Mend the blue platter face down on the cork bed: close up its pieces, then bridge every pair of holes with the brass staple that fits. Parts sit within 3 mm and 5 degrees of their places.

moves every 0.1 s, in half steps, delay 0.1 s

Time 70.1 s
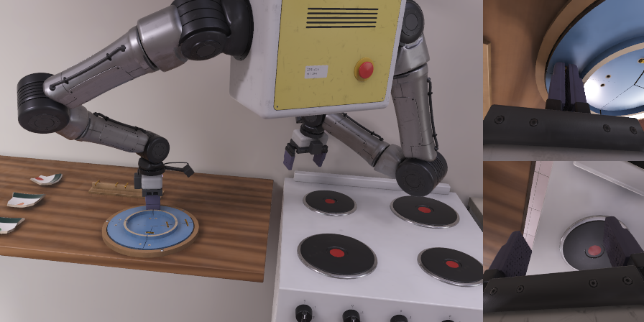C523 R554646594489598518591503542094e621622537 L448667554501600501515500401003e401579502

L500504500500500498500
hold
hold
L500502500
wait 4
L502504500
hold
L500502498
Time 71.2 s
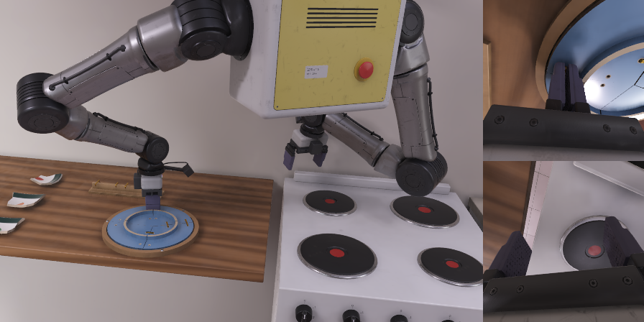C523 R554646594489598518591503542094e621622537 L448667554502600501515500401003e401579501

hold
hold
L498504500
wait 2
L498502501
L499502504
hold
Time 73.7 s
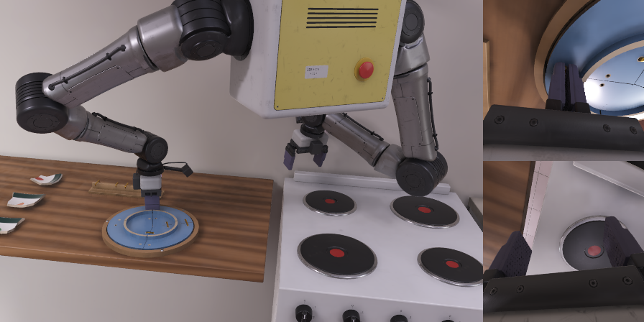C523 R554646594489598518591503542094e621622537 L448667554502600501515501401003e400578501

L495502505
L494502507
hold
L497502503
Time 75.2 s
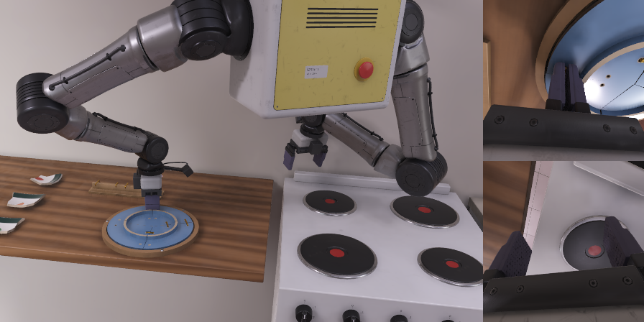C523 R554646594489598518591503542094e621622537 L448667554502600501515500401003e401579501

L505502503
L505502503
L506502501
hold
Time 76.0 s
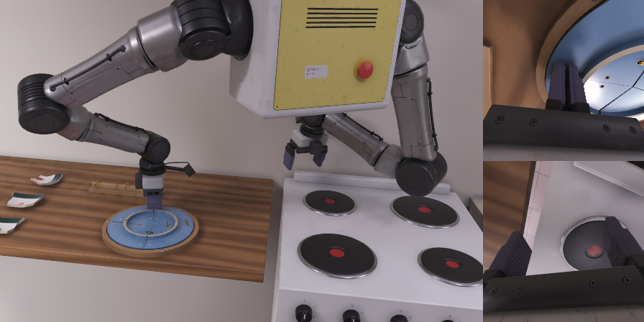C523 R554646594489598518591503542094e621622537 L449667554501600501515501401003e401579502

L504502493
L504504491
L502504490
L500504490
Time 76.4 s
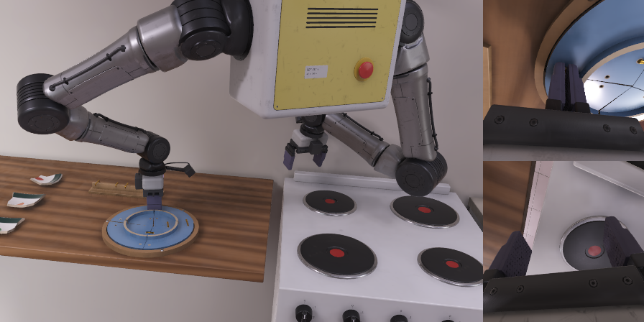C523 R554646594489598518591503542094e621622537 L449667554502600502514501401003e401579501

L498504489
L498504489
L496504489
L500500498500500500500
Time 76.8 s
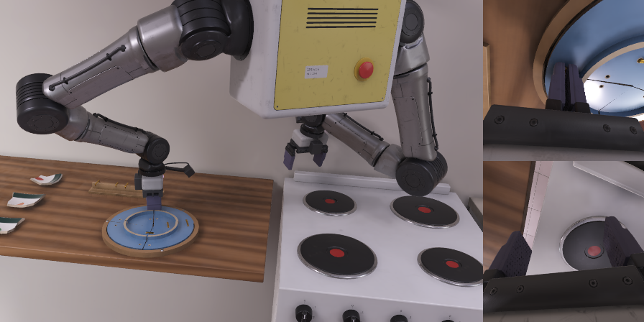C523 R554646595489598518591503542094e621622537 L449667553502600502514502401003e401579500

hold
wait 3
L500500498500500500510
L500500498500500500506
hold
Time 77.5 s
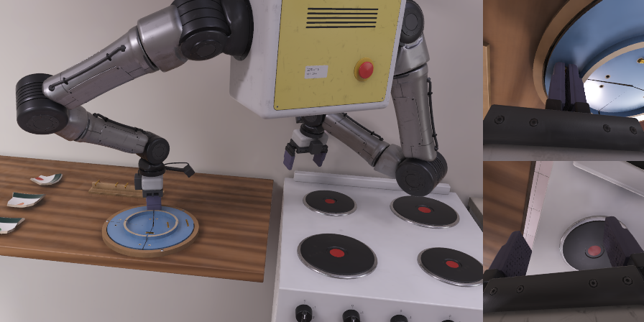C523 R554646594489598518591503542094e621622537 L449667553502600502514502401003e401579500

hold
L500498498
L500486500498500501500
L495474503498498501500
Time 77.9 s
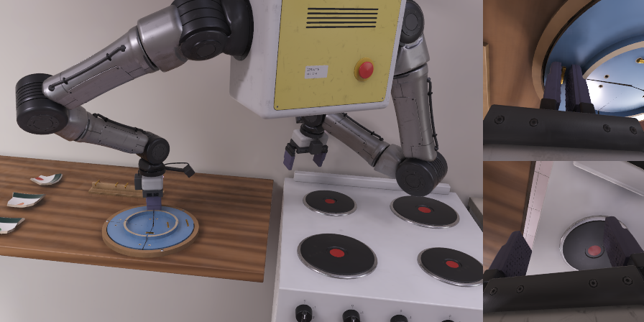C523 R554646594489598518591503542094e621622537 L449667553502600502514502401007e401579500

L476466517497482503500
L454468530497464503512
L429474549498444501500
L411482564498430500500
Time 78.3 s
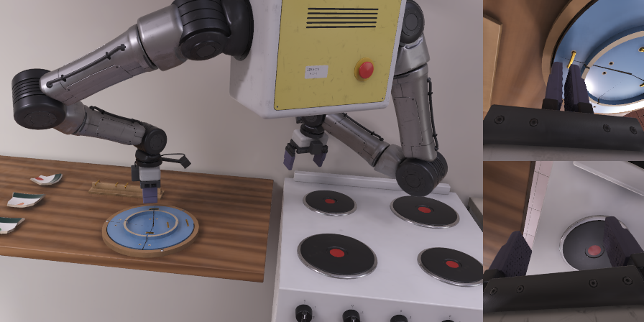C523 R554646594489598518591503542094e621622537 L444661556500600500526500404008e399576500

L399490571500420500500
L394494574500418500500
L394500574500416500500
L397504573502418500500e509506541
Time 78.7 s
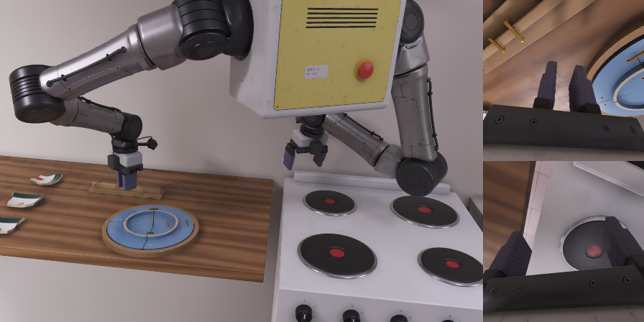C523 R554646594489598518591503542094e621622537 L424658570501600499573499431020e398574503

L409512565501426502500
L422516554500440502500
L446522537500458500500
L468526523502474500500
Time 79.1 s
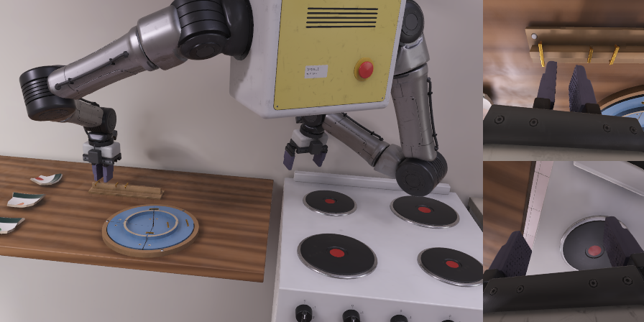C523 R554646594489598518591503542094e621622537 L405660584501600500597499478020e401576511

L486526509501488502500
L495518503500496502500
L500508500
hold
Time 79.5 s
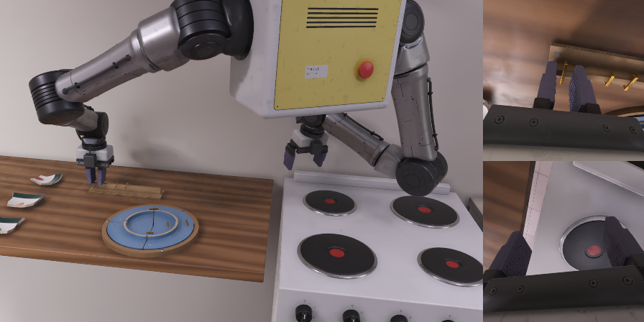C523 R554646594489598518591503542094e621622537 L401665587500600500600500490020e404579515

hold
L500502500500500500480
hold
hold
L502502500
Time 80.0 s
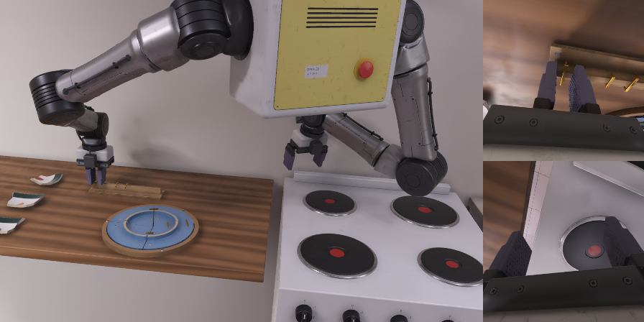C523 R554646594489598518591503542094e621622537 L400665587500600500600500490016e404579515

hold
hold
L502500500
L502488499
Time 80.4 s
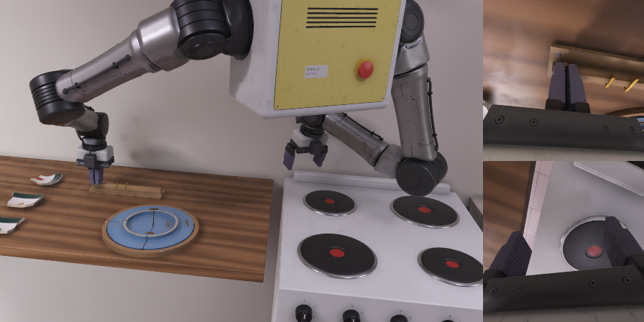C523 R554646594489598518591503542094e621622537 L400665587500600500600500490003e404579515

L506472491
L520466459500502500500
L537472422
L554484391
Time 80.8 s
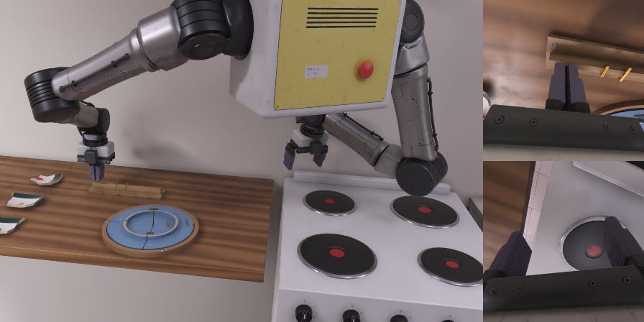C523 R554646595489598518591503542094e621622537 L402660584500600500599500490003e401577511

L563490381500502498500e474466408
L565496378500504498500
L564500375
L563506377498502500500
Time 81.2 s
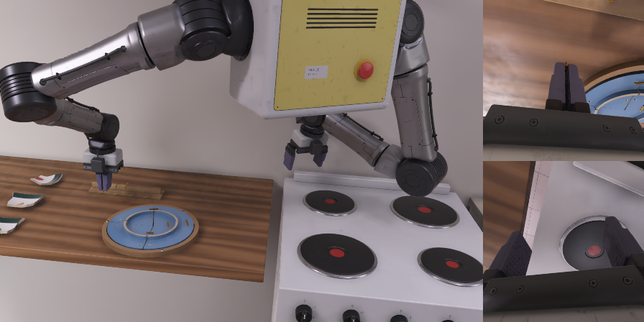C523 R554646594489598518591503542094e621623537 L414657560500600501599500488003e396570492

L559512386498502500500
L548518410
L533522436500502498500
L516520467
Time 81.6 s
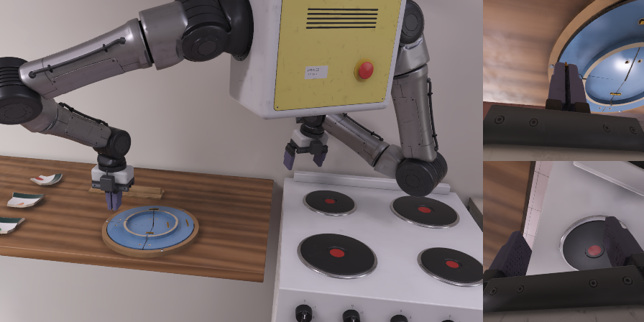C523 R554646594489598518591503542094e621623537 L426660537500600500599500487003e396567478

L505518489
hold
hold
hold
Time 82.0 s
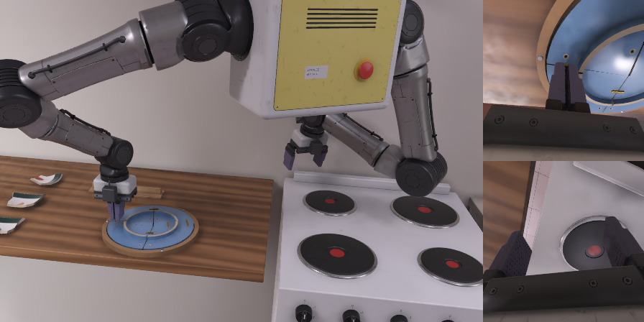C523 R554646594489598518591503542094e621623537 L428663533501600500599499486003e396567476

L502506500
L501512502
L500514500
L498512500
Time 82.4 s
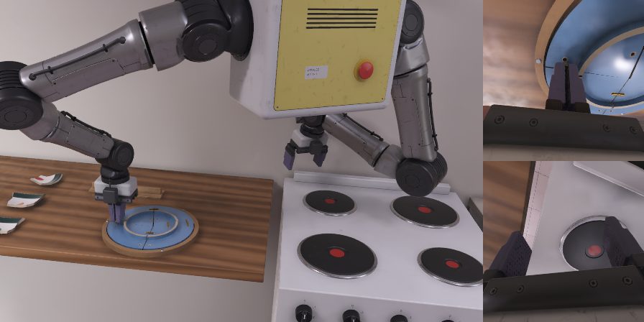C523 R554646594489598518591503542094e621623537 L429665533501600500599499486003e396568477

L500510500
L500510500
L500506500
hold
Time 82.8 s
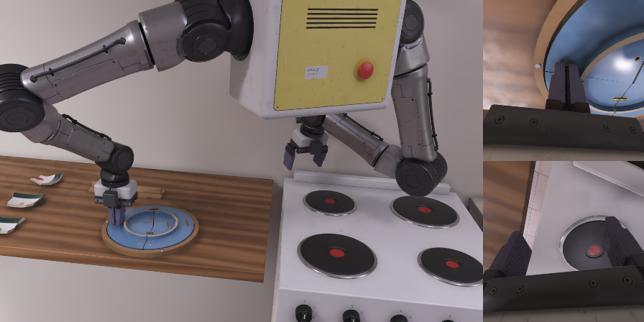C523 R554646594489598518591503542094e621623537 L428667533501600500599499486003e397570477

hold
L500500500500500500510
L500500500500500500506
hold
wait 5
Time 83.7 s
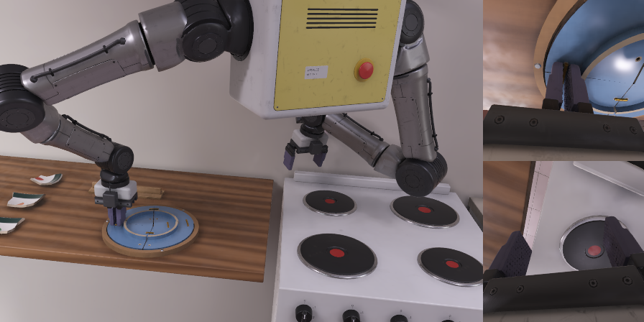C523 R554646594489598518591503542094e621623537 L428667533501600500599499486008e397570477

L500492500
L500480500
L495468521
L487462556500498500500
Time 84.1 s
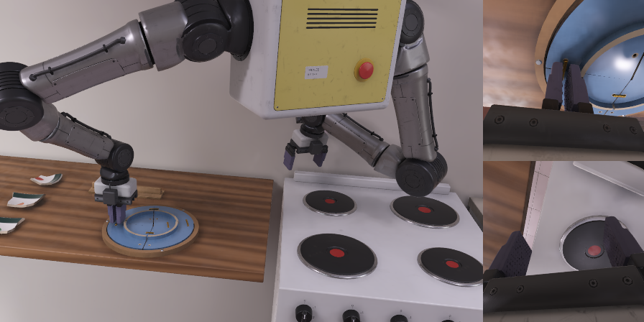C523 R554646594489598518591503542094e621623537 L428664533501600500599499486008e397569477

L478466594500498500512e496506552
L470478618500498500500
L468488628500498500500
L470498631500496500500
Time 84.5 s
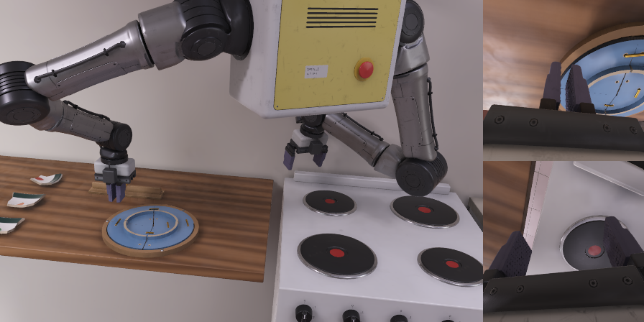C523 R554646594489598518591503542094e621622537 L423658553501600500599499488015e396570486

L470504629
L471510623500498502500
L476518601
L484526568
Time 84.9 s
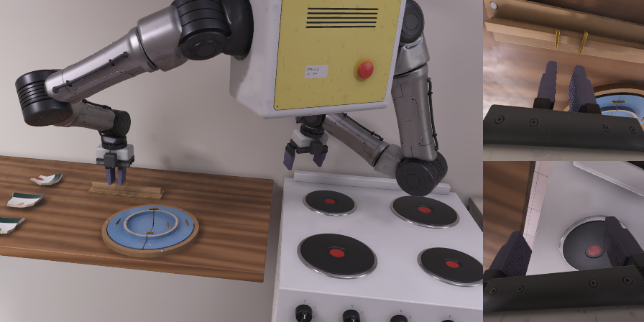C523 R554646594489598518591503542094e621622537 L417659580501600500599499489020e400577505

L490528533502498500500
L495522511
L500514502
L500506500
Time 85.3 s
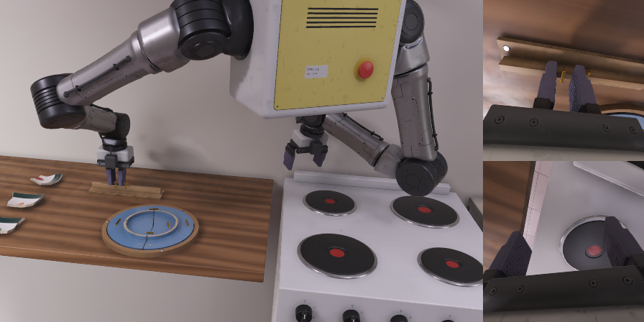C523 R554646594489598518591503542094e621622537 L416664586501600500600499490020e404581514

hold
hold
L499502498500500500481
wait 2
L500502498
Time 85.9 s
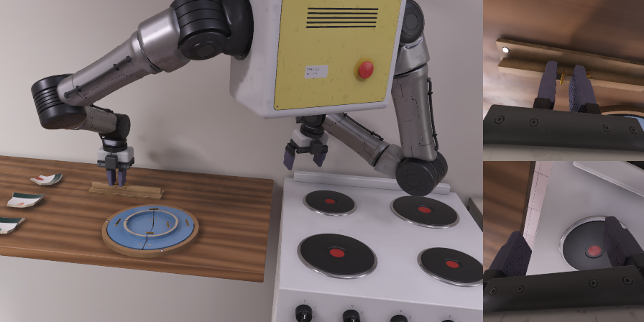C523 R554646594489598518591503542094e621622537 L416665586501600500600500490017e405582514

hold
hold
L502494500
L502482500
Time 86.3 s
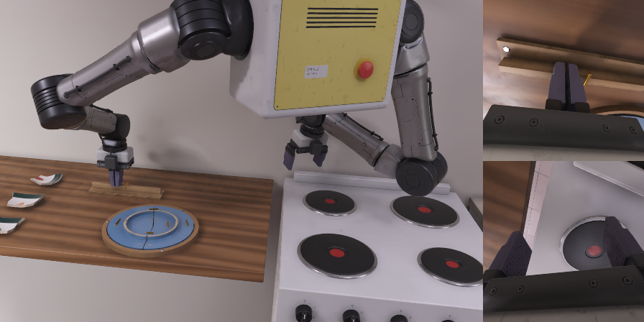C523 R554646594489598518591503542094e621622537 L415665586500600500600500490003e405582514

L509472490500510500500e485480492
L524470469500526500500
L544476443500546500500
L559484421498564500500
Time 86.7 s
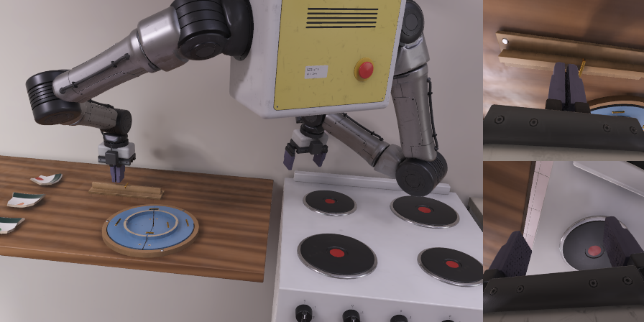C523 R554646594489598518591503542094e621622537 L418660584500600500598500482003e402578511

L570492410498574500500
L576496403500580500500
L579500399500582500500
L579504399498582500500
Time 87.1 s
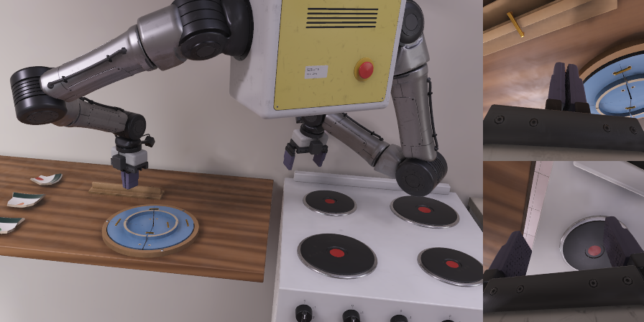C523 R554646594489598518591503542094e621622537 L432657566500600500577500437003e398575501

L573506408498576500500e496494472
L564510420500566498500e498498481
L547514437500552498500
L535518457498536500500
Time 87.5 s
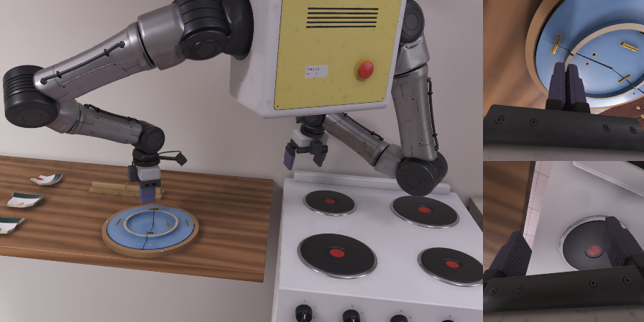C523 R554646594489598518591503542094e621622537 L447659547500600500533500406003e397574494

L520518476498522500500
L509518490
L500514498
hold
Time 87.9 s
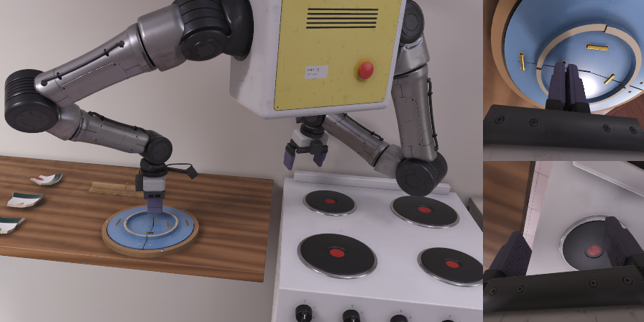C523 R554646594489598518591503542094e621623537 L452662540500600499515499401003e398576493

hold
hold
L500504500
L500510500
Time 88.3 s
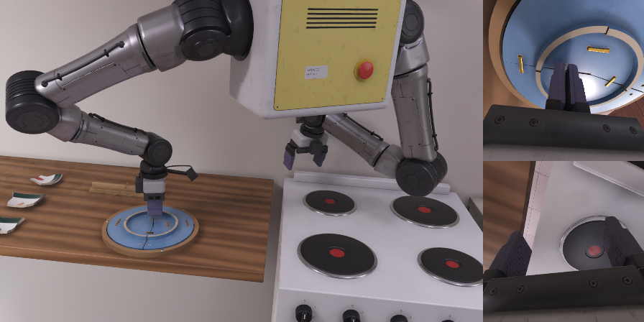C523 R554646594489598518591503542094e621623537 L452663540500600499515499401003e399576493

L500512500
L500512500
L500512500
L500510500
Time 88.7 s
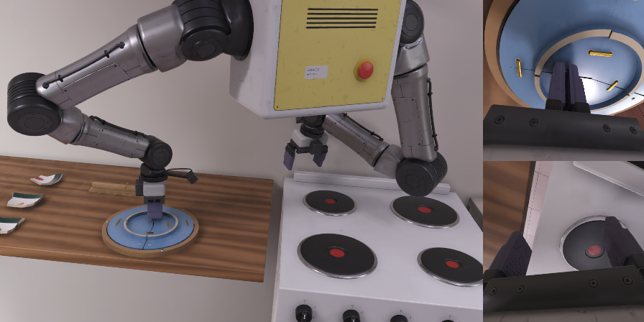C523 R554646594489598518591503542094e621623537 L452666540500600499515499401003e399577494

L500510500
hold
hold
hold
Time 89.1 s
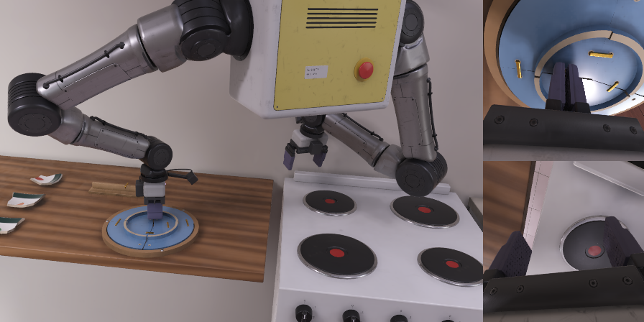C523 R554646594489598518591503542094e621623537 L452666540500600499515499401003e399578494

hold
L500506500
L500504498
hold
L500502498
hold
L500502498500500500500
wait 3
L499504498
hold
L498502500
L500502502
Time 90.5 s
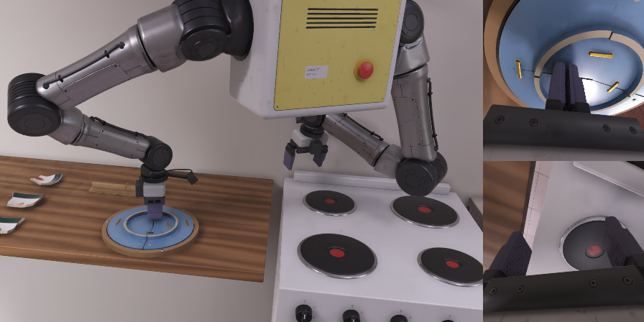C523 R554646594489598518591503542094e621623537 L452666540500600500515500401003e399577494

hold
hold
L501504502
L504502501
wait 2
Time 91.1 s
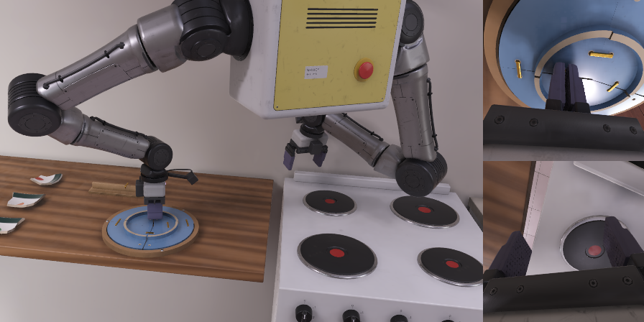C523 R554646594489598518591503542094e621623537 L452666540500600499515499401003e399578494

L504502499
L503502497
L503502495
L501502494
L501504496
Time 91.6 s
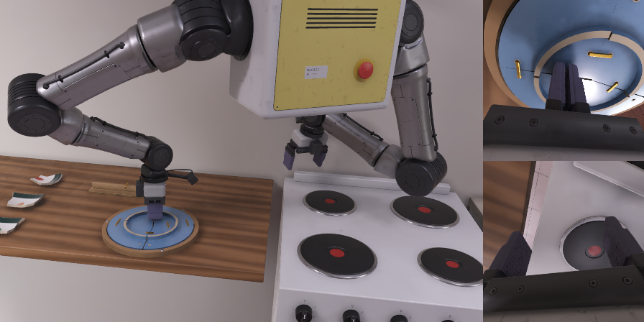C523 R554646594489598518591503542094e621623537 L452666540500600500515500401003e399578494

L499504498
L497504497
L495502497
L494502499
L496502501
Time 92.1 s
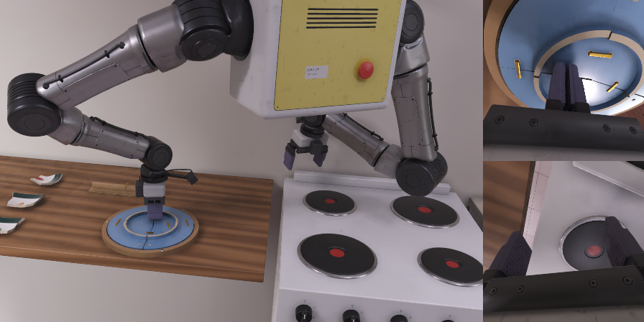C523 R554646594489598518591503542094e621623537 L452666540500600500515500401003e399577493

L495504503
L497502503
L500500502
L502500500
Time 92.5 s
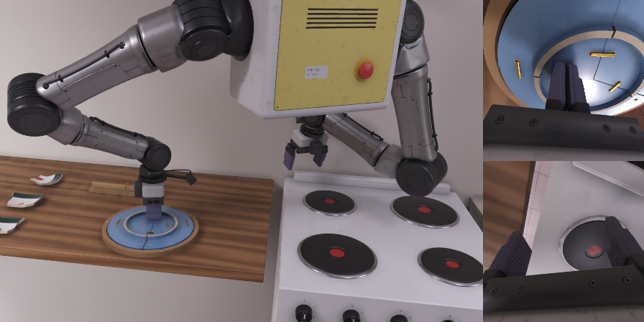C523 R554646594489598518591503542094e621623537 L451666540500600499515499401003e399577494

L500502500
L500504500
L500504500
hold
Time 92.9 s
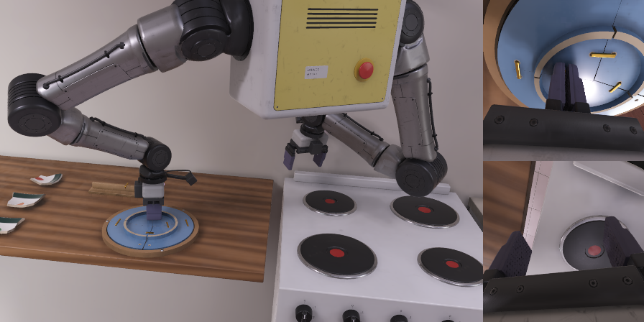C523 R554646594489598518591503542094e621623537 L451667540500600499515499401003e399578494

L500502500
L500504500
L500504500502502499500
L502504500
hold
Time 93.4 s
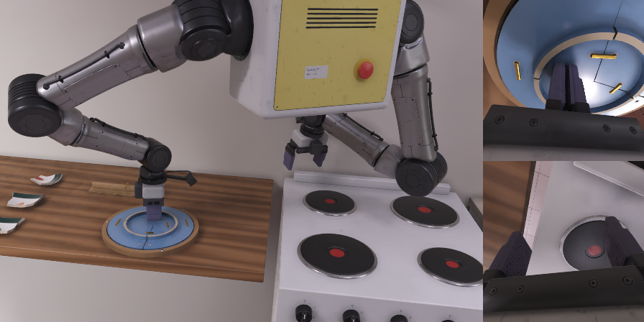C523 R554646594489598518591503542094e621623537 L451667540500600500515500401003e399578494

hold
hold
hold
L500502500
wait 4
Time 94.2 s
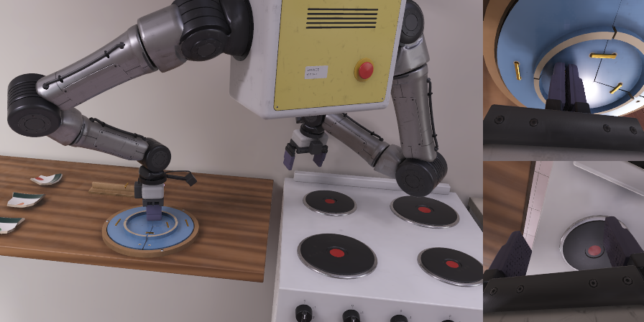C523 R554646594489598518591503542094e621623537 L451667540501600500514500401003e399578493

L502502500
hold
L502504499
L500504498
L499502498
